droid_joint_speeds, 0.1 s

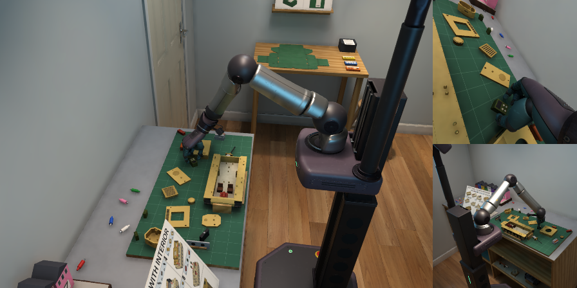R joints 0 62 -31 93 -83 -53 52, 577 -101 46, 0 0 -100, 80 60 0, 22, tips 15 21 124, 15 72 125, 6 44 74, -10 40 66, -22 39 60. Torso joints 799. Base. Camera 291 1112 1010, 12 -81 -58, -99 -15 0

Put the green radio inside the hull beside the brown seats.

[0.00, 0.01, 0.01, 0.00, 0.01, 0.00, -0.01, 0.78, 0.000, 0.000, 0.000, 0.000, 0.000, 0.000, 0.000, 0.000, 0.000, 0.000, 0.000, 0.000, 0.000, 0.000, 0.000, 0.000, 0.000, 0.000, 0.00]
